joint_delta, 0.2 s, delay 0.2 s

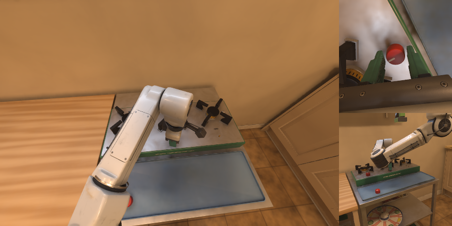R joints 96 -62 -97 101 -63 -102 83, 711 221 874, 0 0 -100, -100 10 0, 44. Torso joints 417. Base. Head 10 54. Camera 514 208 1329, 58 10 -81, 17 -98 0

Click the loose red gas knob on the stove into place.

R503488488508485487492500
